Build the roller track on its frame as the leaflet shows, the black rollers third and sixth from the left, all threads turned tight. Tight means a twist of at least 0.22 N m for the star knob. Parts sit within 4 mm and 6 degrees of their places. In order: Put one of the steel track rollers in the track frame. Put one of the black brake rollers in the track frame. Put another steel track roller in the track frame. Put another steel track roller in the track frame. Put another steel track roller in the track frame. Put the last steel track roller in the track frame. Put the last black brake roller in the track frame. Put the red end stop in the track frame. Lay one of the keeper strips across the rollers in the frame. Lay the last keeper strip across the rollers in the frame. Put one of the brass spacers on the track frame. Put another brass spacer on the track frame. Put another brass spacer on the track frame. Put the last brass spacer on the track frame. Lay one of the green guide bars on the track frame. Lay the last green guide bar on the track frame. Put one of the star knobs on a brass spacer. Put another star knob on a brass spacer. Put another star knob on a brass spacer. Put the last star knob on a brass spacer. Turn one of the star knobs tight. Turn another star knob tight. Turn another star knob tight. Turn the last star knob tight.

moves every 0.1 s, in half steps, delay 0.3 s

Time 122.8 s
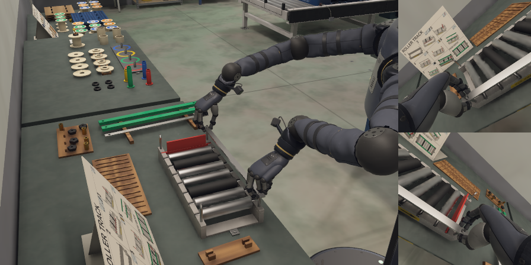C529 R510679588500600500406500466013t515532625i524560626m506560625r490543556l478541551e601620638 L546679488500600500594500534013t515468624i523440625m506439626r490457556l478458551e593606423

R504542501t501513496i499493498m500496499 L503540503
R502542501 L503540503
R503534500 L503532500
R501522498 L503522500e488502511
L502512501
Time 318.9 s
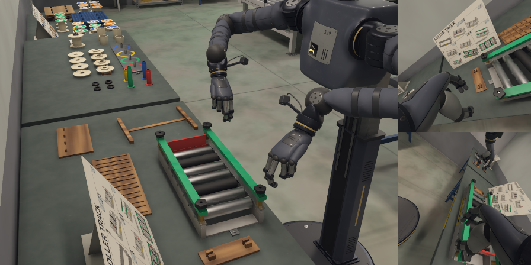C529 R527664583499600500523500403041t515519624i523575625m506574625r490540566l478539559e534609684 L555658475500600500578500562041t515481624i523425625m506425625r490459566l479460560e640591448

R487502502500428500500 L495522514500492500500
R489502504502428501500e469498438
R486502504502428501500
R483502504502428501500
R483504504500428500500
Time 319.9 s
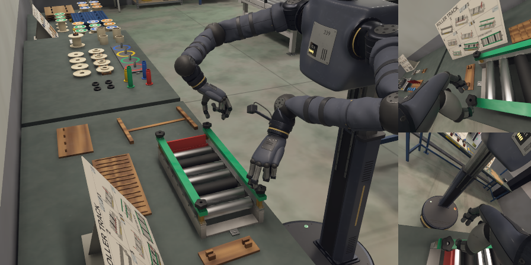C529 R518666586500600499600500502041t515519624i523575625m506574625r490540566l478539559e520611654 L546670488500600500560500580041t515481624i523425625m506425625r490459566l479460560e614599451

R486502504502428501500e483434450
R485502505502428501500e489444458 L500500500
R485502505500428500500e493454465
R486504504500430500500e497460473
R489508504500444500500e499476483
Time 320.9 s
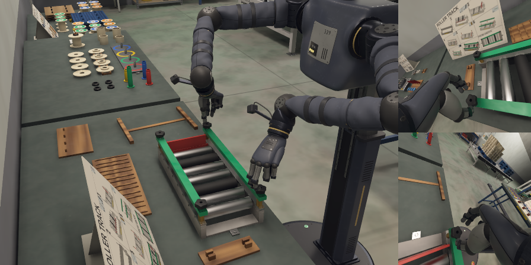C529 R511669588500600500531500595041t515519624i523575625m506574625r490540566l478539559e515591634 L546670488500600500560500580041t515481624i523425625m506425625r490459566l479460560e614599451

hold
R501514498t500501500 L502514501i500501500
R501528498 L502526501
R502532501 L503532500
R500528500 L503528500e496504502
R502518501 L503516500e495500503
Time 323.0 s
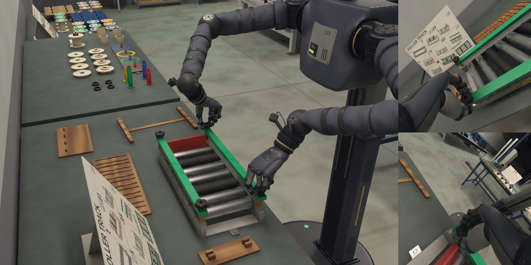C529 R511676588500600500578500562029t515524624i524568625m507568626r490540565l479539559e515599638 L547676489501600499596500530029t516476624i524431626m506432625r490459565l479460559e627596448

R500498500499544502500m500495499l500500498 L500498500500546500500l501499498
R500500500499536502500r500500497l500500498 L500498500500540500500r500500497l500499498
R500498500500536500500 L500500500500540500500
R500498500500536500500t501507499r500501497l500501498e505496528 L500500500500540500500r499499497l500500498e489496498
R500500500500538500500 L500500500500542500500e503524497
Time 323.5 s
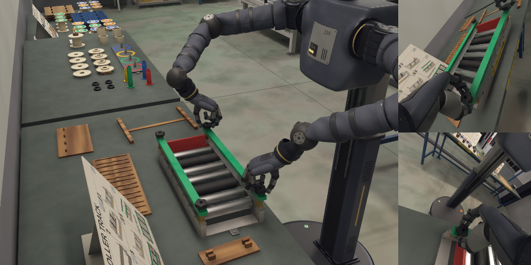C529 R510676588500600500600500505028t515524624i524567625m507568625r490540561l479539555e517601649 L547676489500600500594500466028t515475624i524432625m506432625r491459561l479460555e629587447

R500500500500546500500 L500500500500550500500i499506499m500505499l500499498
R500500500500554500500r500501498l500501498 L500498500500558500500e497546503
R500500500497558500500 L502498501500560500500r500499499l500499498e492548503
R500500500499568502500 L502500501500570500500
R499500502500588500500r499502499l500501499e529488573 L500500500500594500500
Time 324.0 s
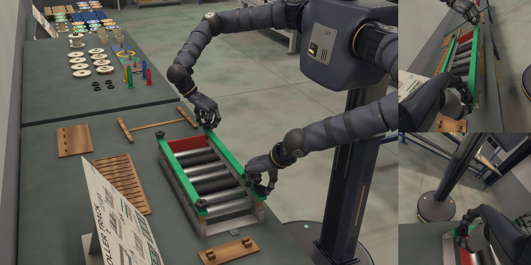C529 R511676588500600501595500468028t515524624i524567625m506568626r490541558l479540553e519601657 L546676488500600499574500432028t516475624i524432625m506432625r490459557l479459553e626587448

R499500502500596500500 L500500500501604498500
R499500502500590500500e527474558 L502500501500596500500
R500500503499582502500t500509498i499495499m500494498e518464540 L502500501500586500500
R500500503499572502500t500510498 L500500500498576499500
R500500503500562500500t500511498m500493498 L502500501498566499500
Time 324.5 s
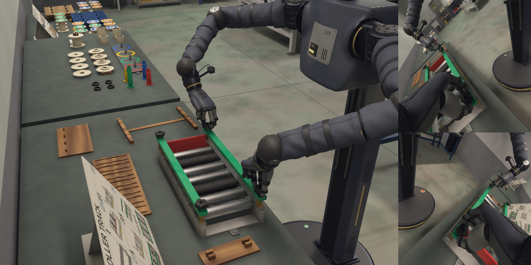C529 R510676588500600501550501414028t515524624i524567625m506568626r490543556l478542551e525599674 L546676488500600500507500400028t516475624i523432625m506432625r490458556l478458551e615596450

R502500501500556500500i499495499e510496516 L502498501498560499500e455496521
R502500501500552500500t501509498m500494498e517526520 L502500501498556499500
R502500501498558499500t501507498i499497499m500495498e526554525 L502500501497560500500
R502500501500566500500e528568522 L502498501497568500500
R502500501500572500500t502509498i499496499m500494498e528578511 L502500501497574500500e456488526
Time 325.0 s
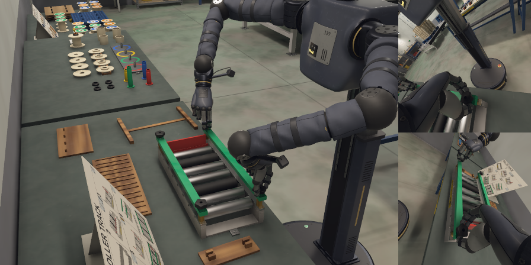C529 R511676588500600501488501401028t514525624i524567625m506568626r490543556l478542550e528592681 L546676489500600501442501418028t515475624i523432625m506433625r490458556l478458551e599598456

R500500500502582501500t503510498i499495499m500493497e521584494 L503500500499586502500
R500500500502598501500t503511498 L501498498499602502500t498487497r500499499e458480527
R500500500500596500500 L501500498498598499500
R500500500499578502500m499493498 L501500498498578499500
R502498501502550501500 L502498501497550500500
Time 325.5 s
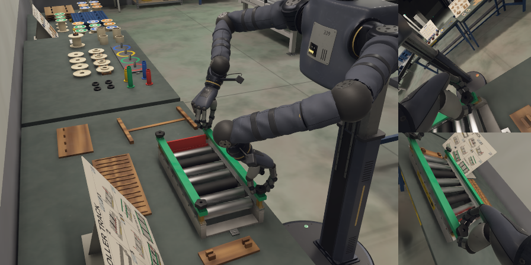C529 R511676588501600500432501427028t514525624i524567625m507568625r490543556l478542550e535610685 L546676489499600501404499472028t516475624i523432625m506433625r490458556l478458551e588596462

R502498501503522500500 L502498501499522502500
Rt500509498m500494498
Rt500507499i500497500m500496499
hold
hold
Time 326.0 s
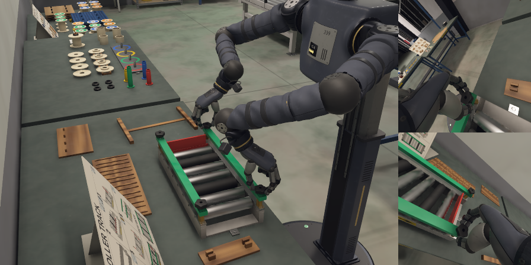C529 R510676588500600499403500477028t515525624i523567625m506568625r490543556l478542550e533621676 L546676489500600500405500531028t515475624i523432625m506433625r490457556l478458551e583593466

Ri499497499
L503498500
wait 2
R503500500502498501500t500504499i500498499m500498499 L506498500500498500500t500493498i500503499m500503499
R503500500502494501500t500499500i501500500m500500501 L506498500500494500500t501500500i500499500m500501500
R503500500500486500500t500498500i500502500m500502500 L504498501498486499500t500501500i500498500m500498500
R503500500498474499500t500497500i500503500m500503500 L503498500498474499500t500502500i500496500m500496500
R502500501500454500500t500496500i499504500m500504499 L503498500500454500500t500502500i500495500m500495500e508504494
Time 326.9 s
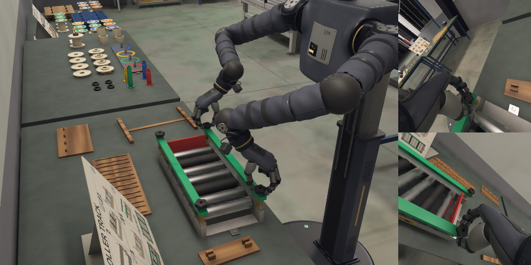C529 R510676588500600500403500476029t515524624i524568625m506568626r490543556l478542550e533621675 L547676489500600500405499530028t514477624i524433625m506433625r490457556l478458551e584593465

R502500501500434500500i500505500m500505500r500499502l500499501 L501500498502434501500t500503500i500495500m500494500r500501502l500501501
R502500501500422500500r501497503l501498505 L500500497502420501500t501502500r500503503l501503503
R501500498498414499500m500502500r500499505l500499504e501442530 L501500498500412500500t501501500r500502506l501502505e531508477
R500500500498418499500r500499503l501498506 L500500500500414500500r500501504
R497496500497428500500r500501505 L500500500500424500500t500499500l500500502
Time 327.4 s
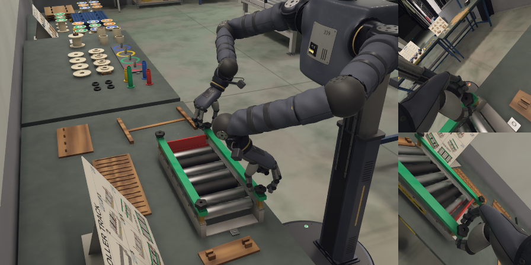C529 R511677589500600501421501439039t515520624i524573625m506574626r490542557l478541551e535615682 L547676489500600500401500489039t514481625i523427625m506427625r490458557l478459551e586595464

R499498502498434499500r500499505l501499504 L500500500502432501500r500500502l500500503
R499498502498436499500r500499505 L500500500502434501500e545498476
R498500499500436500500 L501500498500434500500r500500502l500500503
R498500499500436500500 L501500498500434500500r500500502
R501500498500432500500e480500472 L500500500502430501500r500500502
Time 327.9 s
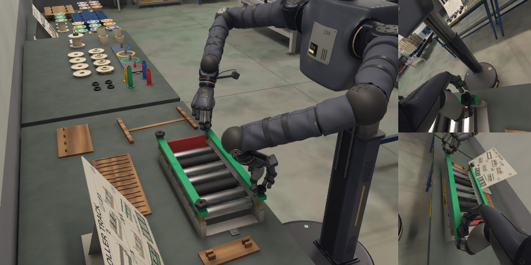C529 R511676589500600501485501401040t515519624i524574625m506575625r490540565l479539559e532602685 L547676489500600500439500421040t515481625i523426625m506425625r490460563l478461557e598597457

R501498498498420499500 L500500500502418501500r500500502l501500501e568490474
R501498498498406499500 L501498498500402500500
R503500500500398500500 L501498498499394502500
R501500498500396500500e463510417 L503500500499394502500e580476482
R501498498501414498500 L502500501500412503500
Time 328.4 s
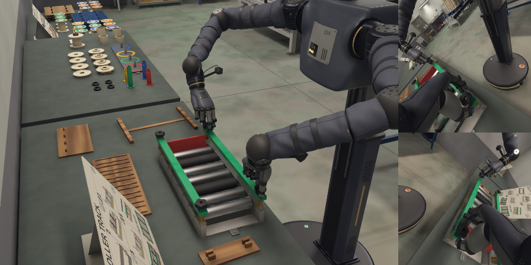C529 R510676588500600500545500411040t515519624i524574625m506575625r490540566l479539559e528602678 L547676489501600500499500400040t515481625i523426625m506425625r490460565l479461559e610596452

R500500500501438498500 L499498502500436503500
R499502502502450501500 L500500503502448501500e518480497
R499502502502454501500 L502500501500452500500
R499500502500454500500 L502500501500452500500e520496499
R500500500500454500500 L502500501500450500500e527518500
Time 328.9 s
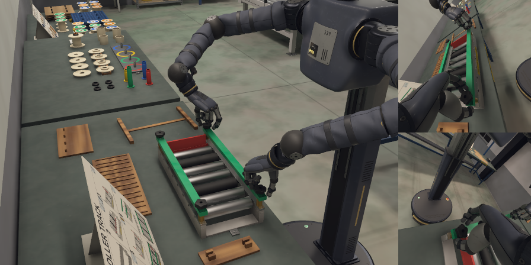C529 R511676588500600500594499467040t515519624i524574625m506575625r490540566l479539559e520605660 L547676488500600499572500430040t515481625i523426625m506425625r490460566l479461560e628591448

R500498500502454501500 L502500501500450500500
R501498498502454501500 L500498500500450500500e520528502
R502502501502452501500 L498500499500448500500e516536503
R500502500500438500500 L498500499500436500500e508546507
R500500500500424500500e492486451 L497500500499420502500e495552506
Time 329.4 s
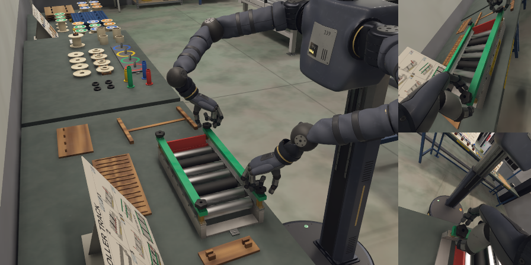C529 R511676588500600500599500511040t515519624i524574625m506575625r490540566l479539559e518605650 L547676489500600500595500469040t515481625i523426625m506425625r490460566l479461560e633591447

R500498500502414501500 L498500499499408502500
R500500500502404501500 L498498499499398502500
R500500500500406500500e495480463 L499498502500400500500
R500500500501424498500e495470472 L500500503500420500500
R500498500500450500500e496468480 L500500503498448499500
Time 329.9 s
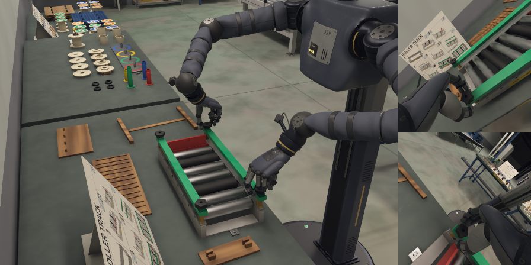C529 R511676588500600500570501571040t515519624i524574625m506575625r490540566l479539559e516602639 L547676488500600500592500539040t515481625i523426625m506425625r490460566l479461560e633603449

R500500500500478500500 L502500501497476497500
hold
R503500500 L500502500
hold
Rt500505500i500495500m500495500 Lt500494500i500505500m500505500
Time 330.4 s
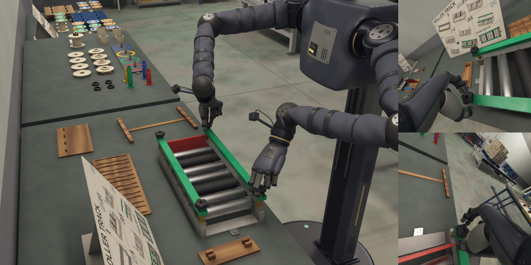C529 R510676588500600500528500596040t515519624i524574625m506575625r490540566l479539559e515596633 L547676489500600500560500580040t515481625i523426625m506425625r490460566l479461560e620612453

R499498502 L497502500500502500500
R499498502500504500500t500505500m500495500 L496502499500504500500m500505500
R500498500500510500500t500504500i500495500m500495500 L497502500500510500500t500495500i500505500m500505500
R500500500502522501500t500499500m500495500 L498500499500522500500t500500499m500505500
R500500500502540501500i500498500m500495500 L500500500500540500500i500502500m500505500
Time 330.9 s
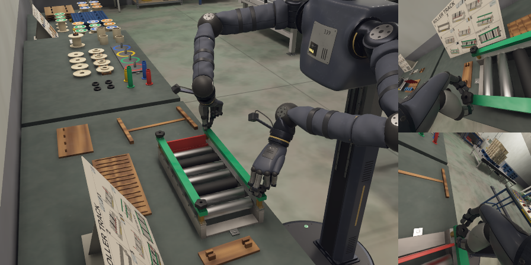C529 R511676588500600500528500596032t515523624i524570625m506571625r490540566l479539559e515596633 L547676489500600500561500579031t515476625i523430625m506430625r490460566l479461560e619612453

R500500500500564500500t501503500m500499500e501508517 L500502500500564500500t500494498m500501499
R500500500498588499500t501510498i499498499m500498498r500500499l500500499 L502502501503592500500t500488498i500503499m500502499r500500498l500500498
R500500500500596500500t502515497i499495499m500495497r500500497l500500497 L502500501503600500500t501483497i499506498m500504498r500500497
R500500500500584500500t502514497i499494499m500493497l501500497e504510541 L502498501502588501500t501485497i499507498l501500497e538456490
R500500503500570500500r500500497 L502500501502576501500t500487497i499508498m500506498r500500497
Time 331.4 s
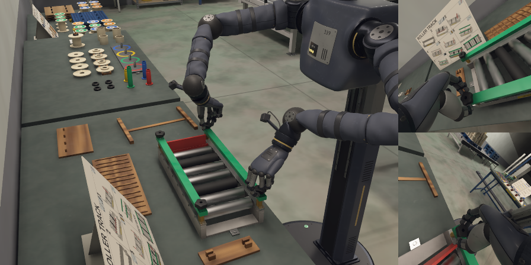C529 R511676588500600500563500578030t515523625i524568625m506568626r490540566l479539559e515598635 L546677488501600500587500549029t515476624i524432626m506433625r490460566l479461560e626608451

R500500503499564502500r500500497l501501498 L500500500502570501500r500500497l501500497
R502500501497558500500t502512497l501501498 L502500501502562501500e493470496
R502500501498552499500t502513497i499494498r500500497l500500498 L502500501500556500500r500500497l500500498
R500500503500550500500t503513497r500500497l500500498e508498539 L500500500500554500500l500500498e477476496
R502500501500550500500t503512497l500500498 L500500500500554500500
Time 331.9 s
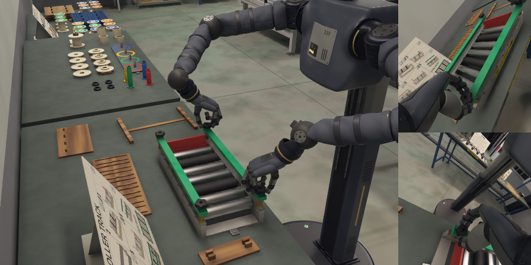C529 R511676588500600501599500516027t514525624i524567626m506567625r490540562l479540555e516601645 L547677488500600500597500475027t515474624i524431625m506433625r490460561l480461555e636598448

R502500501499554502500t503513497r500501498l500501498 L500500500500558500500r500499498l500499498
R502500501499558502500r500501498 L502500501500562500500
R500500503500560500500l500501499e518498556 L502498501500566500500
R500500503500568500500r499501499l500501499 L502500501500574500500r499499499l500499499
R502500501499588502500e527488572 L502500501500594500500
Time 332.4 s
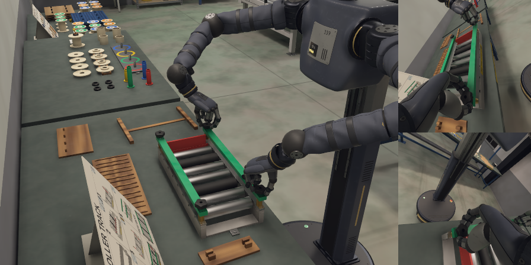C529 R511676588500600500592500461027t514525624i524567625m506567625r490541558l479540552e520602660 L546677488500600500568500426027t515474624i524431625m506433625r491459558l479460552e629594448

R502500501499598502500 L502498501500604500500e420512518
R502500504499590502500t503513497r500502499 L502498501500596500500r500499499l500499499
R502500504499582502500e521466545 L502500501501588498500
R503500503499574502500 L503500500500578500500
R503500503500564500500 L503498500498568499500
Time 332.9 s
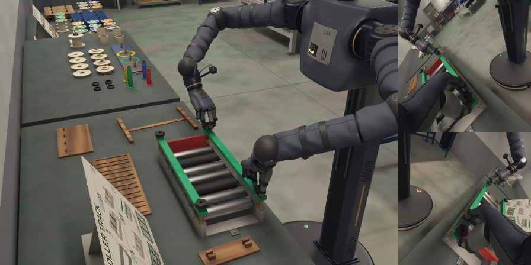C529 R510676588500600501545501411027t514525624i524567625m506567625r490541557l478541551e525600674 L546677488500600500499500400027t515474624i524431625m506433625r490458557l478459551e616598450

R504500501500556500500e514500523 L503498500498560499500
R504500501500554500500e520530523 L501500498498558499500e457496521
R506500500502560501500e526554522 L503498500500564500500
R506502500502568501500e530570518 L503498500500572500500
R504500501500574503500e530580508 L501500498500578500500
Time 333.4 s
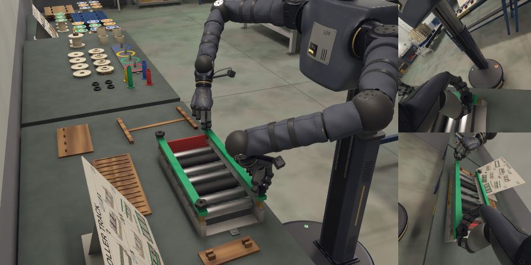C529 R510676588501600500484500401027t514525624i524568625m506567625r490543556l478541551e529594682 L546677489500600500437500422027t514474624i524431625m506432625r490458556l478458551e600600457

R503500500500586503500e522584490 L501500498498588499500
R503500500502600501500t504512498m500493498 L503498500497602500500
R503500500502592501500 L501498498500594500500e476480516
R501500498500572503500 L501500498500572500500
R504500498502542501500 L501498498500542500500
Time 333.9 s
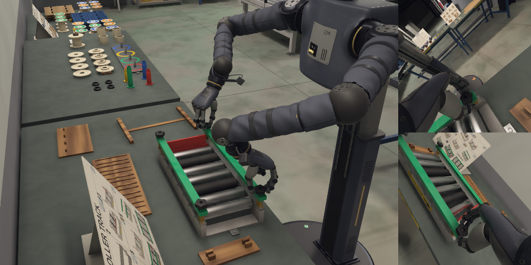C529 R510676589501600500423501436027t514526624i524568625m506568625r490543556l478541551e536612685 L546677489500600500401500486027t514474624i524432625m506433625r490458556l478458551e588598463

R504500498502516501500 L501498498500516500500
hold
R501500498502500501500 Lt503487497r500499500
Rt502511497 Lt502488498i499506499
R503500497t501505499i499497499m500497499 L501498498500496500500t501495499i499503499m500503499
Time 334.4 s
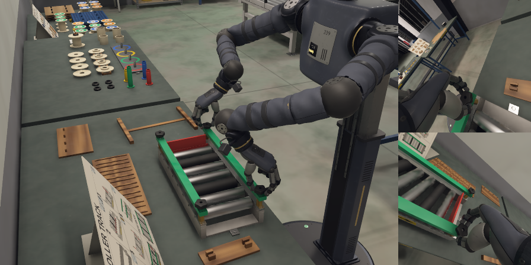C529 R510676589500600499403500476027t516525624i524568625m506567625r490543556l478541551e535622676 L546677489500600500405500532027t514475624i524432625m506433625r490458556l478458551e584596465

R503500497503496500500t500499500i500501500m500501500 L501496498500494500500t499500500i500499500m500499500r500501500
R503500497501488498500t500498500i500502500m500502500 L501496498500486500500t500501500i500498500m500498500
R503500497500478500500t500497500i500503500m500503500 L501498498500478500500t500502500i500497500m500497500
R501500498500460500500t500496500i500504500m500503500 L503500500500460500500t501503500i500496500m500496500
R500500500500440500500t500496500i500504500m500505500r500499502l500499502 L503500500500438500500t501504500i500496500m500495500r500501502l500501501
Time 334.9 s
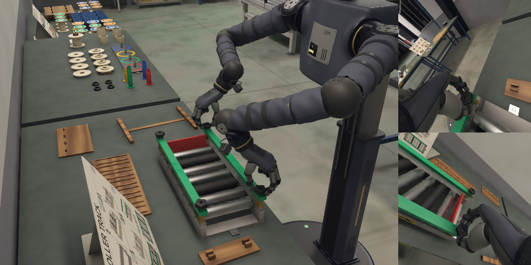C529 R511676588500600501404500474030t515524625i524569625m506569625r490543556l478541551e534623676 L546677489500600500404500529030t514476625i524431625m506432626r490457556l478458551e584596465

R499500502500420500500r500499504l501497503 L500500500500418500500t501504500r500501506l501502505e520508486
R502500501500406500500m500502500l501498505e498432536 L500500500500406500500t501502500r500501505l500502504
R500498500498412499500r500499506l500499503e483420517 L500500500500410500500t501500500l501502504
R497496500497426500500l500500502e474422499 L500500500502424501500r500500502l500501504
R497496500498436499500r500499504l500500502e471428485 L500500500502434501500r500500502
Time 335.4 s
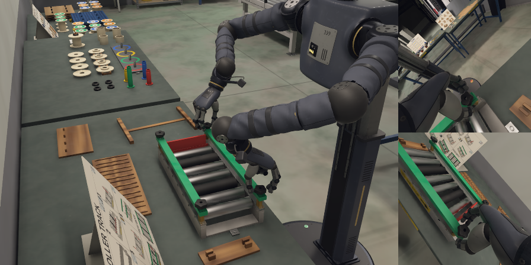C529 R511677588500600501431501428040t515520624i524574625m506575626r490542559l479539553e536616684 L547676488500600500403500475040t514481625i524426625m506426626r490459560l478460554e587598463

R496498502498440499500r500499503e470434476 L501500498502438501500
R496498502500444500500r500500502l501500502 L500500500500440500500r500500502l501500502
R496498502500446500500i499500500r500500501 L502500501500442500500r500500502
R500500500500444500500l500500502 L502498501502444501500
R503500500498436499500 L500500500502436501500r500500502
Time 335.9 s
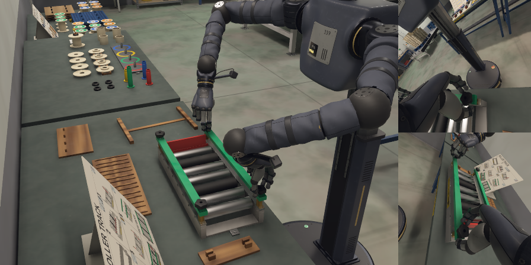C529 R511677588500600501489501401040t515519624i524574625m506575626r490540565l478539557e530596683 L547677488500600500440500420040t515481625i524426625m506426626r490459563l478461558e598599457

R501498498498418499500l500500501 L500502500499418502500r500501501e566490476
R501498498500404500500 L501500498499404502500
R501500498500398500500e465514424 L501498498502396501500
R501500498501400498500 L501500498502398501500e575478484
R498498499501418498500 L503500500499416502500
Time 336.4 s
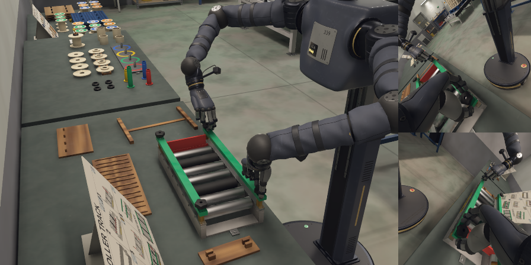C529 R511676588500600500559500419040t515519624i523574625m506575626r490540566l478539559e524600672 L547677488500600499512499401040t515481625i524426625m506426626r490460566l479461560e617598450

R499500502500436500500 L502498501499434502500
R499502504502444501500 L500498503502442501500e524482497
R499502502502446501500 L500498503502444501500
R498500499502446501500 L502500501500446500500e521506500
R501500498502448501500 L502502501500446500500
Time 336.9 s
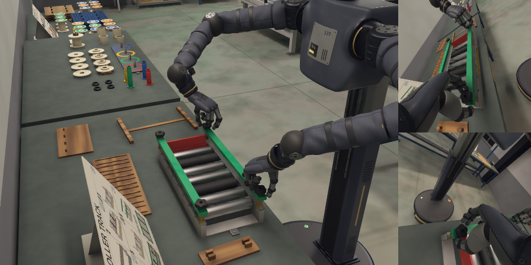C529 R511676588500600499596500473040t515519624i523574625m506575626r490540566l479539559e519602658 L547677488501600499573499432040t515481625i524426625m506426626r490460566l479461560e629594448

R500498500502450501500e492490458 L500500500500446500500e520528502
R500500500500446500500 L499498502500442500500e517538505
R500500500500434500500 L500500500500432500500e512548508
R500500500501426498500 L498500499499422502500e499554510
R500500500503416500500 L498500499499410502500
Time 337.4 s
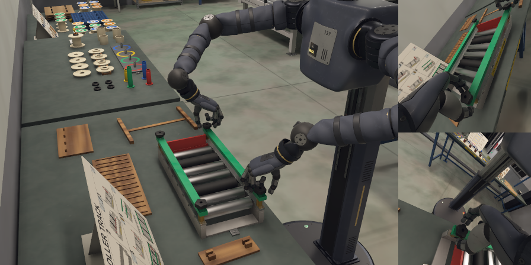C529 R511676588500600500597500523040t515519624i523574625m506575626r490540566l479539559e516601646 L547676489501600500597499476040t515481625i524426625m506426626r490460566l479461560e635595448

R500500500502404501500 L498500499499398502500
R500500500500410500500e498482472 L497498500499406502500
R500500500500428500500 L499498502498426499500
R502500501500456500500 L499500502498454499500
R502500501500482500500 L500502503498482499500
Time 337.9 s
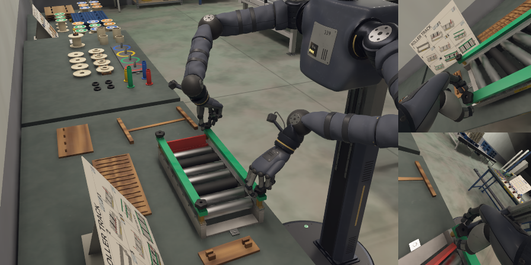C529 R511676588500600500553500585040t515519624i523574625m506575626r490540566l479539559e515598635 L547676488499600501584500554040t515481625i524426625m506426626r490460566l479461560e631609450

hold
hold
hold
R500500500
L500502500
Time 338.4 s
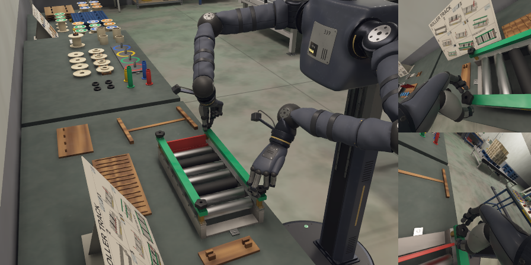C529 R511676588500600500527500596040t515519624i523574625m506575626r490540566l479539559e515596632 L547676489499600500566501575040t515481625i524426625m506426626r490460566l479461560e623616454

hold
L500502500
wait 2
Rt500501500m500499500 Lt500499500i500501500m500501500
R499498502t500505500i500496500m500494500 Lt500494500i500505500m500505500
R499498502500502500500 L500498500500502500500
R499500502500508500500t500505500i500496500m500494500 L500498500500506500500t500495500i500505500m500505500
R499500502500516500500t500504500i500496500m500494500 L500498500500514500500t499500500i500505500m500505500
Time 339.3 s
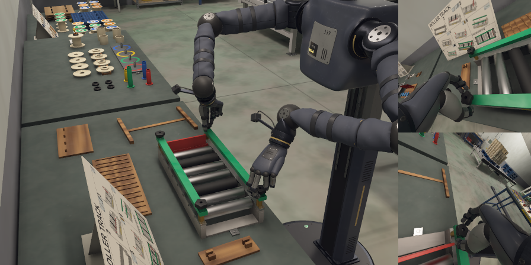C529 R511676588500600500528500596039t515520624i523574625m506574626r490540566l479539559e515596632 L547677488500600500566500575039t515480625i524427625m506426626r490460566l479461560e623616454

R499500502500534500500t500499500i500496500m500494500 L500500500500532500500i500505500m501505500
R500500500500554500500i500496500m500499499e501506511 L500500500500554500500t500496499i500501499m500501499
R500500500500578500500t501504499i501500500m500497498 L502500501501582498500t500490498i499502499m500502498r500500499l500500499
R500500500500596500500t502511498i500499500m500495498r500500499l500500499 L502500501501600498500t501485497i499504499m500504498r500500497l500500497
R500500500500590500500t501512498i499497499m500493498r500500497l501500497e504514541 L502498501502594501500t501486497i499506499m500506498e536444486
